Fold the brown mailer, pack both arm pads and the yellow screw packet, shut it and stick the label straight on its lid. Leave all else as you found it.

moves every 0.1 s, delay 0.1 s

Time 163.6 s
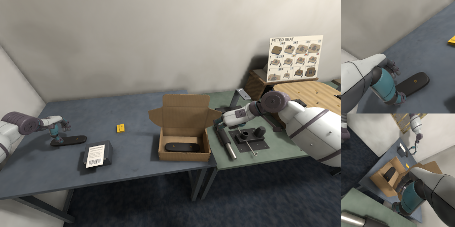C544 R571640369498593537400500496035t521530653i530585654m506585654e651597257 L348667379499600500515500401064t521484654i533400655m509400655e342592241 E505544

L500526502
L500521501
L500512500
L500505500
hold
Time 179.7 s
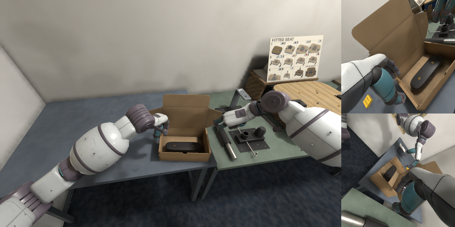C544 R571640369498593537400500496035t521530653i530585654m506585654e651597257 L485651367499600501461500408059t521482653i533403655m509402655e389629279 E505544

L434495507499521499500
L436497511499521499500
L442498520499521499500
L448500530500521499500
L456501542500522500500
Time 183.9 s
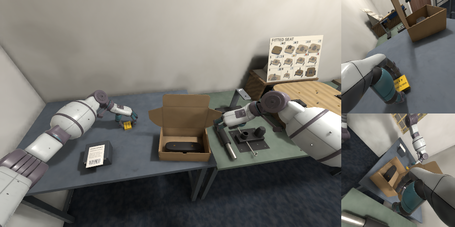C544 R571640369498593537400500496035t521530653i530585654m506585654e651597257 L430679410500600500406500466048t521478653i534408655m509411654e385610297 E505544

Lt501495500i500506500m500505500
Lt501500500i500506500m499500500
Li500506500m500499500
L499503500t500496499i500502499m500502499
Lt500491499i500503499m500504499
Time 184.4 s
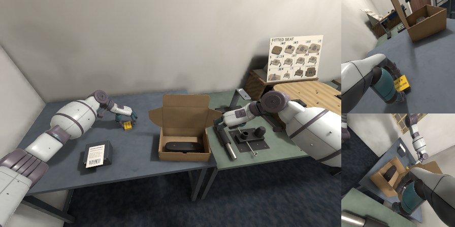C544 R571640369498593537400500496035t521530653i530585654m506585654e651597257 L430678410500600500406500466043t521478653i534415655m509414655e385610297 E505544

Lt501488498i499504498m500506498
L500500499t501488499i499505499m500505499
L500489499
L501475498500499500500
L502461495500498500500
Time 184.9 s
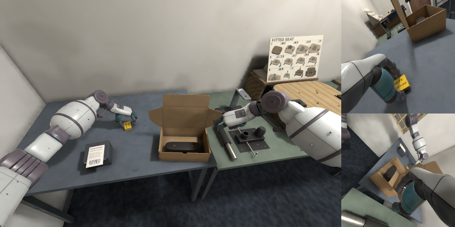C544 R571640369498593537400500496035t521530653i530585654m506585654e651597256 L430677410500600500406500466040t521476653i534415655m509415655e384610296 E505544

L505456488500496500500e478487490
L508458480500494500500e473489483
L512463472500492499500e471492477
L518475460499490499500
L522481452499488499500
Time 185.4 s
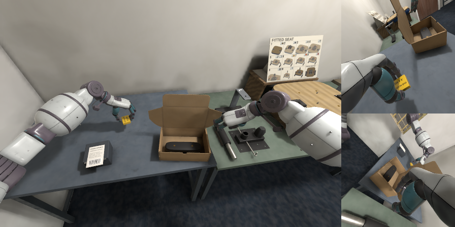C544 R571640369498593537400500496035t521530653i530585654m506585654e651597257 L434657402499600501409500458040t521475653i534415655m509415655e372604289 E505544

L525487447500486499500
L527490446500486499500
L532493451499488499500
L537495459499490499500
L545497470499492500500
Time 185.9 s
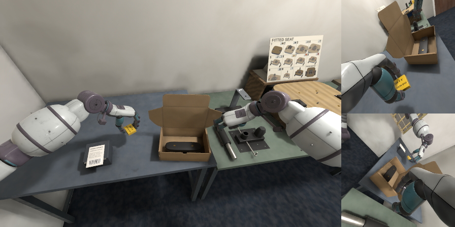C544 R571640369498593537400500496035t521530653i530585654m506585654e651597257 L448649376500600501422500438040t521475653i534415655m509415655e359603272 E505544

L551499480499495500500
L557501490
L561501497
L564502499
L564502499
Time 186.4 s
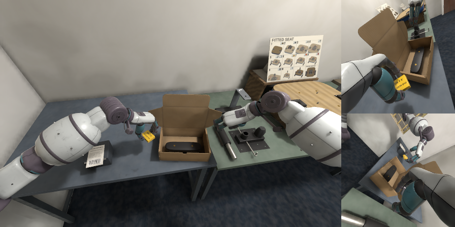C544 R571640369498593537400500496035t521530653i530585654m506585654e651597257 L475649366500600500427500432040t521475653i534415655m509415655e371614277 E505544

L563502499
L563501499
L563502499
L559502499
L537501499
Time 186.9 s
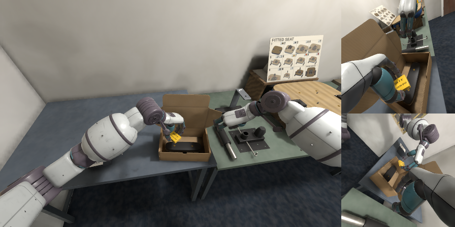C544 R571640369499593537400500496035t521530653i530585654m506585654e651597257 L509650366500600499427499432040t521475653i534415655m509415655e397625291 E505544

Lt500490498m499506498
L499500500
hold
hold
hold
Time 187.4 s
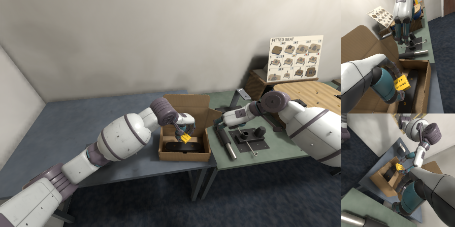C544 R571640369498593537400500496035t521530653i530585654m506585654e651597257 L519650366500600500427500432040t521476653i534415655m509415654e405627294 E505544

L501499500
hold
hold
hold
hold
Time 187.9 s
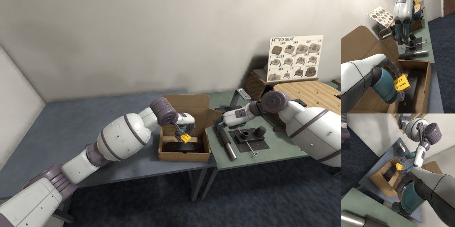C544 R571640369498593537400500496035t521530653i530585654m506585654e651597257 L519650366500600500427500432040t521476653i534415655m509415654e405627294 E505544

hold
L499515501
L497530501
L498537500
L499532501
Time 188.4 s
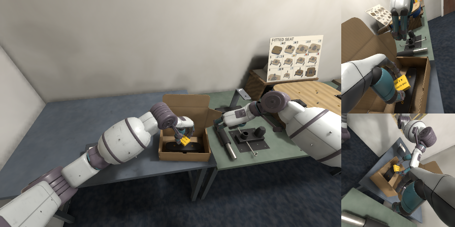C544 R571640369498593537400500496035t521530653i530585654m506585654e651597257 L518658366500600499427499432040t521476653i534415655m509415654e404628291 E505544

L500526500
L500520500
L500511500
hold
L500500500501499500500
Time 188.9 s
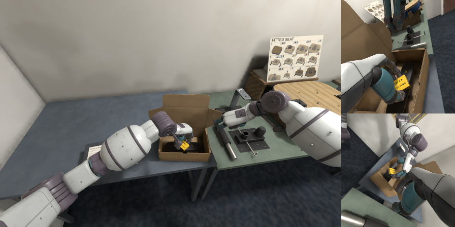C544 R571640369498593537400500496035t521530653i530585654m506585654e651597257 L518669366500600499427500432040t521476653i534415655m509415654e405632287 E505544

hold
L500500500500500500500
L500500500
hold
Lt499492499i500504499m500504499
Lt500497500i500501500m500501500
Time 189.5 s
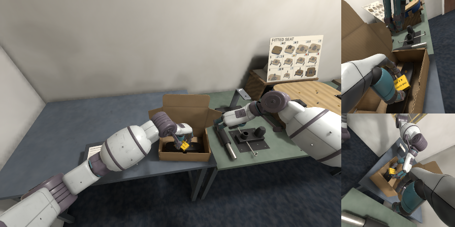C544 R571640369498593537400500496035t521530653i530585654m506585654e651597257 L518669366500600500427500432040t521476653i534415655m509415654e405632287 E505544

Lt500501500i500499500m500499500
hold
Lt500501500i500499500m500499500
Li500499500m500499500
Lt500503500i500496500m500497500
Lt501503500
Lt501502500
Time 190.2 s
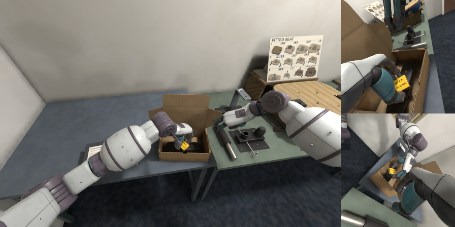C544 R571640369498593537400500496035t521530653i530585654m506585654e651597257 L518669366500600500427500432046t521478653i534412655m509413655e405632287 E505544

Lt500499500
R501499500501499499500 L500496500t500498500
R505492499503493497500 L498478500499501500500t500498500
R509485499506486494500 L494459500498503499500t500498500i500498500m500497500
R511480499507482493500 L482456500493507498500t500498500
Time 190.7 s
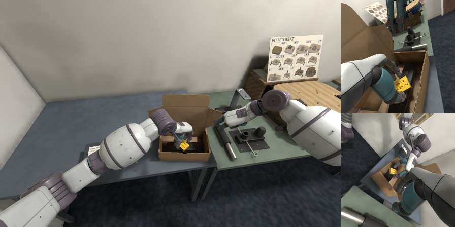C544 R573638369498592540401503489035t521530653i530585654m506585654e651596257 L517663366500600499426500432048t521478653i534410655m509411655e404631288 E505544

R511482498507482492500 L469466498487513497500t500498500m500498500
R511482498507482492500 L459475498484518495500
R511482499507482492500 L453479498485521494500
R511482499507482492500 L451484498491522493500
R512480498507482492500 L453486498499522493500
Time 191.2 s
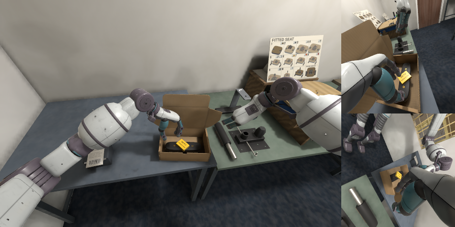C544 R579628369495586552411520459035t521530653i530585654m506585654e654590258 L499647364504598479410494456048t521477653i534408655m509408655e392619294 E505544

R512481498507482492500 L455490498509522493500
R512481499507482493500 L456491498516522492500
R510482500507483493500 L457492498520522491500
R508481501507483493500 L457494499522521491500
R503483504506482495500 L457494499522521491500
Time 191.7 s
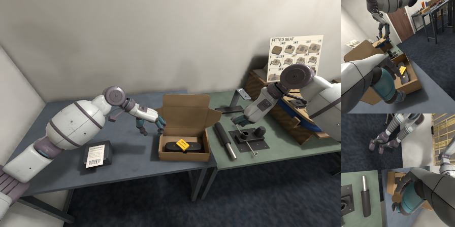C544 R584618368488579561433538437035t521530653i530585654m506585654e656584260 L476641364513599500401513496048t521477653i534408655m509408655e375613285 E505544

R498484507504481496500 L457495500522521491500
R491486511503481497500 L462495505522522492500
R486487515502481499500 L468495510521523492500
R480488518501481500500 L479494517519524493500
R475489521500480501500 L489493525518525494500
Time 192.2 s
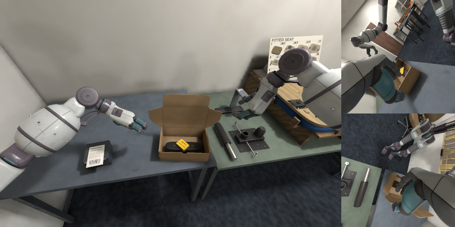C544 R580609374470575559460546421035t521530653i530585654m506585654e652583268 L458638368535589530412520542048t521477653i534408655m509408655e364610272 E505544

R471489523499480502500e473497542 L501491534518527495500
R469490524498480502500e470495543 L509491540517528496500
R468490524498480502500e466494543 L514490543516528496500
R470490523498481503500e466493539 L514490540515526497500
R481493514499488502500 L509493525510516499500
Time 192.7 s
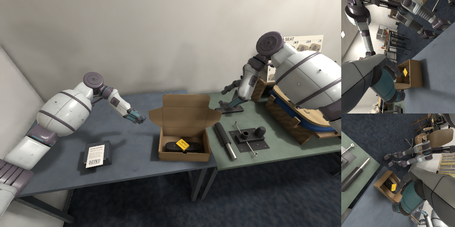C544 R563604384448575541491543410035t521530653i530585654m506585654e637581289 L460632386559574532445508583048t521477653i534408655m509408655e377610289 E505544

L504498509504506501500
hold
hold
hold
L501502501499500500500
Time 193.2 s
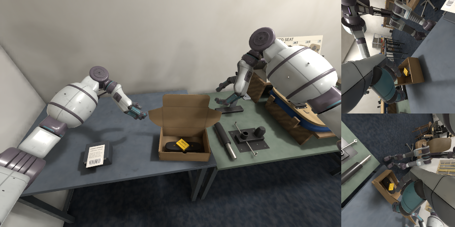C544 R560602387444574537496542409035t521530653i530585654m506585654e632580297 L462631391562572531454502589048t521476653i534408655m509408655e383608298 E505544

R499502502
R500500502
hold
hold
hold
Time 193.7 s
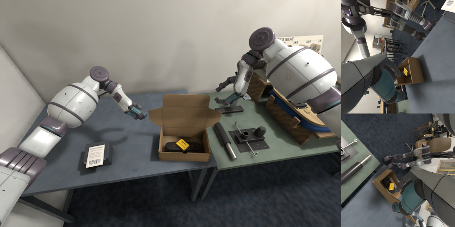C544 R560602387444574537496542409035t521530653i530585654m506585654e632580296 L462631390563572530454503589048t521476653i534408655m509408655e384608298 E505544

hold
R490504501
R481507501
R476509500500499500500 L499500500
R477508500
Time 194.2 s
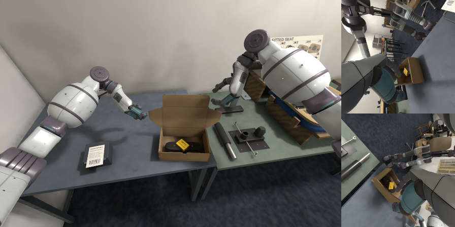C544 R555604387444574537496542409035t521530653i530585654m506585654e630581297 L462631390562572530454503589048t521476653i534408655m509408655e384608298 E505544

R477508500
R480508501
R487505501
hold
hold
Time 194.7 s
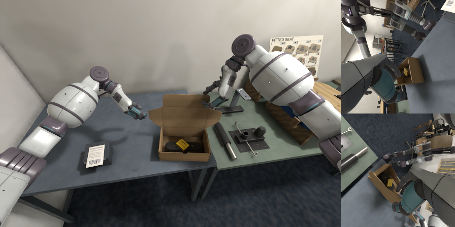C544 R545608387444574537497542409035t521530653i530585654m506585654e625584300 L462631390563572530454503589048t521476653i534408655m509408655e384608298 E505544

R501500499
Rt500501500m500499500
Rt500504500i500496500m500495500
hold
Rt500504500i500496500m500495500
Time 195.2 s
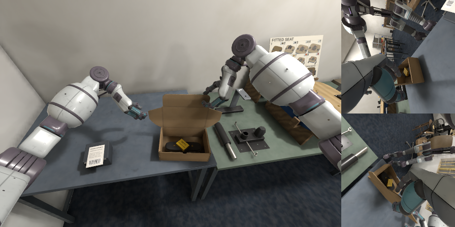C544 R546608387444574537497542409030t521532653i530583654m506583654e625584300 L462631390563572530454503589048t521476653i534408655m509408655e384608298 E505544

Rt500504500i500496500m500495500
Ri500496500m500495500
Rt500504500i500496500m500495500
Rt500504500i500496500m500495500
Rt500504500i500496500m500495500
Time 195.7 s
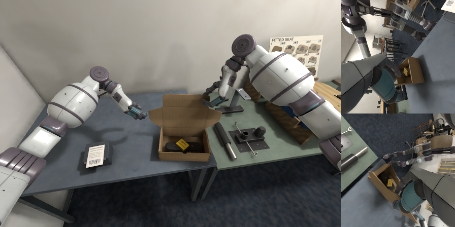C544 R546608387444574537497542409018t522538653i530577654m506575654e625584300 L462631390563572530454503589048t521476653i534408655m509408655e384608298 E505544

Rt500504500i500496500m500495500
Rt500504500i500496500m500495500
Rt500504500i500495500m500495500
Rt500504500i500495500m500495500
Rt499504500i500495500
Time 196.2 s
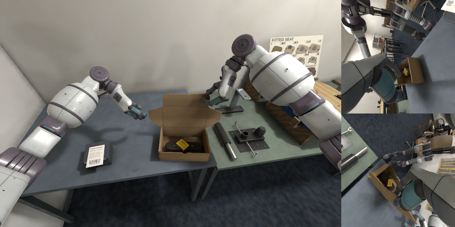C544 R546608387444574537497542409005t522544653i530571655m506567655e625584300 L462631390563572530454503589048t521476653i534408655m509408655e384608298 E505544

Rt500503499i500497499m500499499
Rt501512496i499492497m500498498
Rt502520492i499487494m500495497
Rt502521492i499485494m500494497
R500500499502500500500t502521492i500484493m501493497
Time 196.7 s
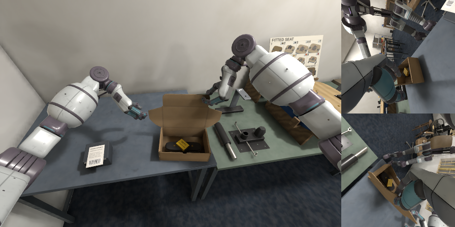C544 R546608387444574536497542409000t522547652i529570654m506564653e625584300 L462631390563572530454503589048t521476653i534408655m509408655e384608298 E505544

R500502489511500499500t502520493i500485494
R500505478522500499500
R500508473527500499500m500494497
R501511475528500499500
R500513481528500499500
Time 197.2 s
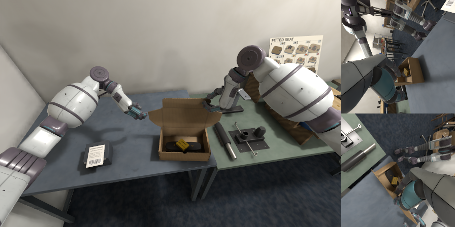C544 R545609380445561557498567426000t522546653i530569654m506564653e635588289 L462631391563572530454503589048t521476653i534408655m509408655e384608298 E505544

R500515485529500499500
R501518489529500499500
R501519491528500499500
R501520492528500499500
R501520494529500499500
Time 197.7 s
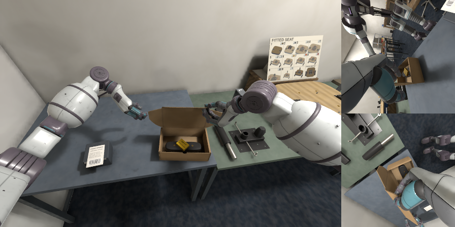C544 R545615374446527580499595468000t522546653i530567654m506562653e648596265 L462631390563572530454503589048t521476653i534408655m509408655e384608298 E505544

R501521497529500499500
R501521499528500499500
R501521500528500499500
R501521501528500499500e490530465
R500521502529500500500e480540465
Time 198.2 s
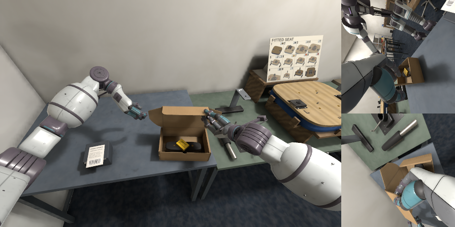C544 R545622373445486582501598518000t522546653i530567654m506563653e650607244 L462631390563572530454503589048t521476653i534408655m509408655e384608298 E505544

R500519503527501500500e471547465
R500515501517501499500e476535475
Re487516488
hold
hold
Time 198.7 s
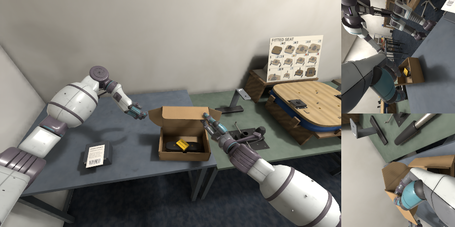C544 R545626374445462574502588547000t522547653i530567654m506563653e641622232 L462631391563572530454503589048t521476653i534408655m509408655e384608298 E505544

hold
Rt502521492i500489496
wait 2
Rt501511497i499494498m500498499 Lt500496500i500504500m500504500
Rt499500500i499500500m500499500 Li500502499m500502499
Rt500499500m500501500 Lt500498500i500502500m500501500
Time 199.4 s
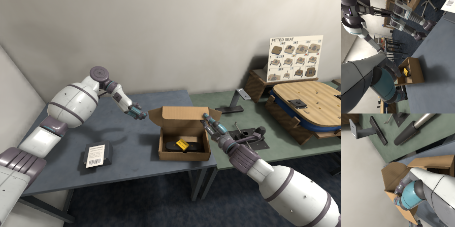C544 R545627374445462574502588547000t522546653i530567654m506563653e641622231 L462631390563572530454503589044t521475653i534410655m509410655e384608298 E505544

Ri500501500 Lt500499500i500501500m500501500
Rt500501500m500502500 Lt500496499i500503500m500503500
Rt500501499i500502500m500502500 Lt500499500i500501500m500501500
Rt500498499i500505500m500505500
Rt499493499i500510500m500513501
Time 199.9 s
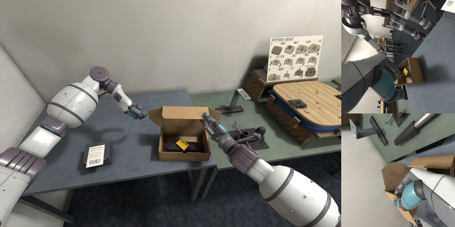C544 R545627374445462574502588547005t522542654i530569654m506565653e641622231 L462631390563572530454503589039t522472653i534412655m509412654e384608298 E505544

Rt499489499i500512500m500516501
Rt499487499i500513501m500516501
Rt499487499i500511501m500512501
Rt499490499
Ri500503500
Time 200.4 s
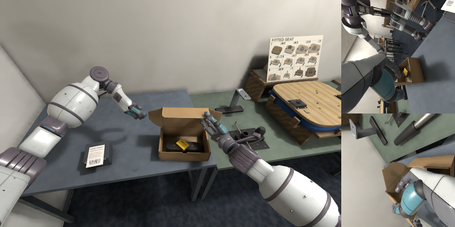C544 R545627374445462574502588547043t522523652i530586655m506587654e641622231 L462631390563572530454503589040t521472653i534412655m509412654e384608298 E505544

Rt499499500
R509500496t499502500
R525499489t499504501
R535498484498502502500t500505501
R535497483495504505500t500506501
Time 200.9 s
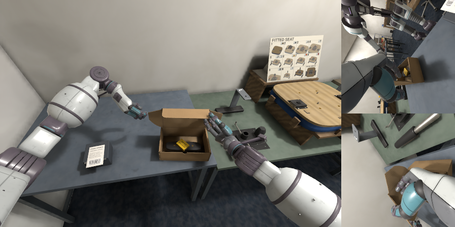C544 R552627371445462575502589546047t521521653i530588655m506588655e644619228 L462631390563572530454503589040t521472653i534412655m509412654e384608297 E505544

R528497486490508508500t500505500
R521497490485511512500t500504500
R515498492482514515500e502499495
R513499493480516516500e498504500
R512498494479517516500e496504506
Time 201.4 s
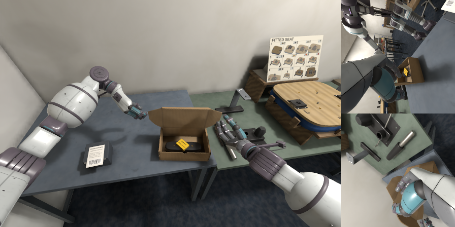C544 R565626365467474591490597524040t521527653i530588655m506588655e651612220 L462631390563572530454503588040t521472653i534412655m509412654e384608297 E505544

R512495496479517517500e497502512
R512496496478517517500e496502515
R513499496477517517500e496503518
R511495499478515517500e497500522
R511498502477512517500e499496525
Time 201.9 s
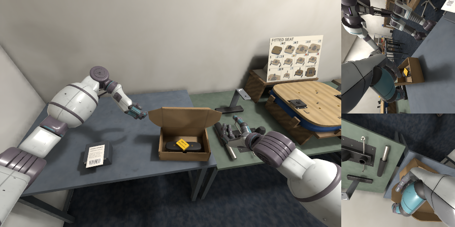C544 R574626363499508600464593493040t521528653i530588655m506588655e649613225 L462631391563572530454503589040t521472653i534412655m509412654e384608298 E505544

R510498508477506516500e501492528
R509498513477501516500
R507500518476495517500
R505499523476490517500
R504500526476487518500e487497545
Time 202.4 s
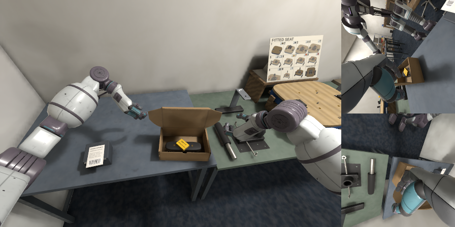C544 R578627367495548588439568459040t521528653i530588655m506588655e650608239 L462631390562572530454503589040t521472653i534412655m509412654e384608298 E505544

R503501527476486518500
R502502528477486518500
R502501528477487518500
R502503527477487518500
R502503527478487517500
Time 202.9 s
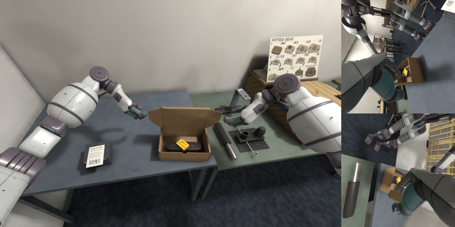C544 R579629379457571556439522424040t521528653i530588655m506588655e640607264 L462631390562572530454503588040t521472653i534412655m509412654e384608298 E505544

R500503522482490513500
R499501513491495507500
hold
R500500499500500499500
hold
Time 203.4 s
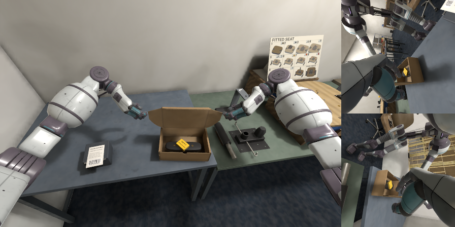C544 R578630386439571535447496415040t521528653i530588655m506588655e628604284 L462631390563572530454503589040t521472653i534412655m509412654e384608297 E505544

hold
hold
hold
R500499499 L499500501
R500498499
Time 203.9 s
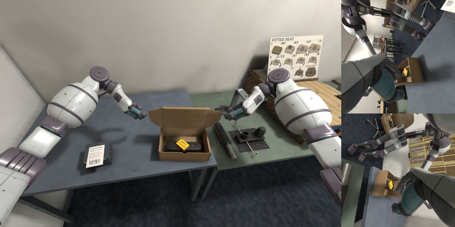C544 R578630386440572535447497415040t521528653i530588655m506588655e628604284 L462631390563572530454503589040t521472653i534412655m509412654e384608297 E505544

L500501500
hold
hold
R491503500501500500500 L508502499501500500500
R483506499502500500500 L516505497502499500500
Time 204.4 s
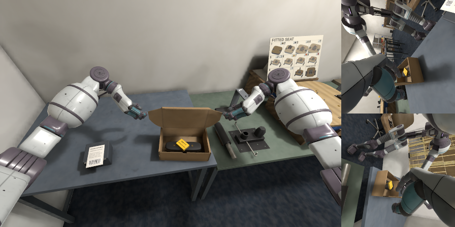C544 R578630386440572535447497415040t521528653i530588655m506588655e628604284 L462631391563572530454503588040t521472653i534412655m509412654e384608298 E505544

R479508498503500500500 L520508496503499500500
R480506499503500500500 L520507496
R480506499503500500500 L520506496502500500500
R481507499 L518507497502500500500
R488505500501499500500 L511505498502500500500
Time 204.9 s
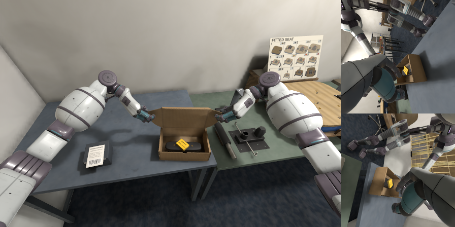C544 R567634385440571538447501415040t521528653i530588655m506588655e625608282 L472635389562571534453499588040t521472653i534412655m509412654e387612297 E505544

L504501499
hold
hold
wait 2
R500500499
R500499499 L501499499
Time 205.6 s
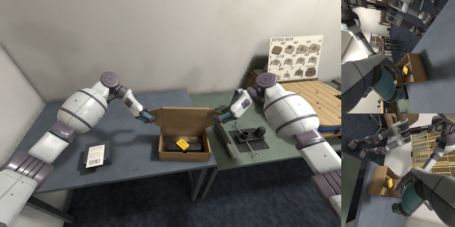C544 R565634385440570538448501415040t521528653i530588655m506588655e624609283 L474636388562570535453498588040t521472653i534412655m509412654e388613296 E505544

hold
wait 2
Rt500501500i500497500m500498500 Lt500498500i500502500m500502500
Rt500504500i500494500m500495500 Lt500495500i500505500m500505500
Ri500494500m500495500 Lt500495500i500505500
Rt500504500i500494500m500495500 Lt500495500i500505500m500505500
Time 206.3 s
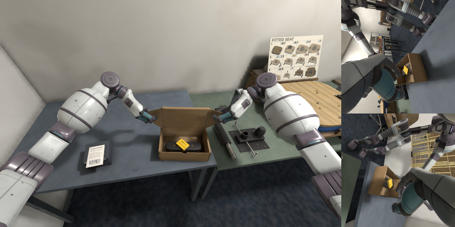C544 R565634385440570538448501415037t521529653i530585655m506586655e624609282 L475636388562570535453498588036t522470653i534414655m509414654e388613296 E505544

Rt500504500i500494500m500495500 Lt500495500i500505500m500505500
Rt500504500i500494500m500495500 Lt500496500i500505500m500505500
Rt500504500i500494500m500495500 Lt500496500i500505500m500505500
Rt500504500i500494500m500495500 Lt500495500i500505500m500505500
Rt500504500i500494500m500495500 Li500505500m500505500
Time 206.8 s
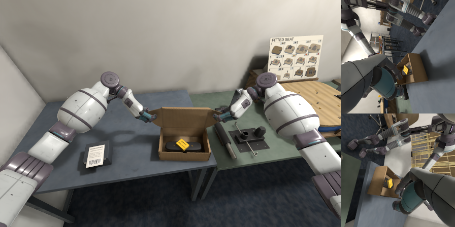C544 R565634385440570538448501415022t521535653i530576655m506578655e624609282 L475636388562570535453498588021t522463653i534422655m509421655e388613296 E505544

Rt500505500i500494500m500494500 Lt499495500i500506500m500505500
Rt500505500i500493500m500494500 Lt499495500i500506500m500505500
Rt500505500i500494499m500499499 Lt500495500i500506500m500505500
Rt500503499m500498499 Lt500499500i500506500m500505500
Rt501511496i500493496m500495497 Lt500498499i500501499m500501499
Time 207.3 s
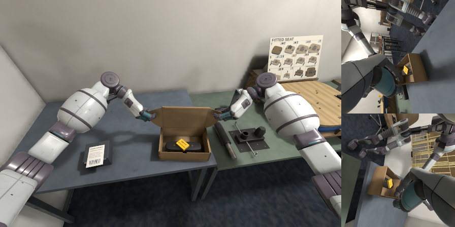C544 R565634385440570538448501415008t521540653i530566655m506572655e624609282 L475636388562570535453498588007t521457654i534430655m509429655e388613296 E505544

Rt502518494i499489495m501491497 Lt501489496i499503498m500504497
R501500500t502520493i499488495m501490496 Lt502480494i498506497m499508496
R501500498501502500500 L500500498500498500500t503477492i498509497m499511495
R498501489502510500500t502519494i500487495 L501501489502491499500t502480493i498508497m499512495e484506480
R495502479504517501500m500492497 L503502478504483499500i498509497m499513494
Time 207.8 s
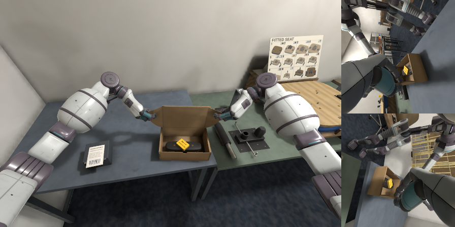C544 R565634385440570539447502415001t521545652i529563653m506570654e625610282 L475636388562570535452498588000t521452652i533435654m509429655e387613296 E505544

R493502475504521501500t503520493 L506502474504479499500
R491502478503522501500 L508502477502477498500
R489502485502523502500e514513457 L510501484501477498500
R488502489501522503500 L510502488501478498500
R488501489501522503500 L512501489501478498500
